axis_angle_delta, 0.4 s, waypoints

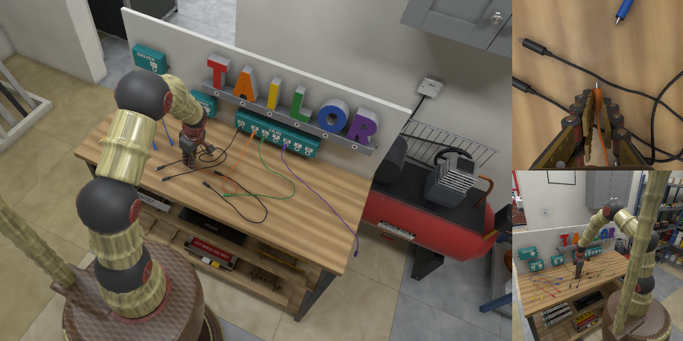R 542 136 25, 1 13 -99, 99 -13 0, 11. Base. Camera -144 -344 1164, 55 17 -82, 41 -91 9

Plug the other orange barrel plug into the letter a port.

position: 3.1 -2.4 9.8; rotation: 0.07 -0.04 -1.00 21.2; gripper: 0.0
base: 0.0 0.0 0.0
